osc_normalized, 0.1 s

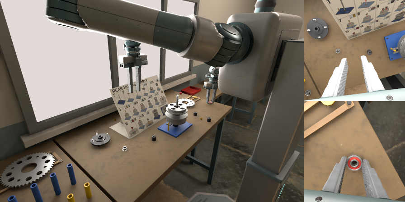R 459 -426 24, 0 0 -100, -50 -86 0, 36. L 439 318 299, 0 0 -100, -1 -100 0, 32. Base. Camera -228 752 579, 71 -58 -40, -63 -78 1

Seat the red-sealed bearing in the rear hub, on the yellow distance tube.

[-0.022, 0.124, 0.071, 0.000, 0.000, 0.000, 0.60, 0.000, 0.000, 0.000, 0.000, 0.000, 0.000, 0.51, 0.000, 0.000, 0.000]
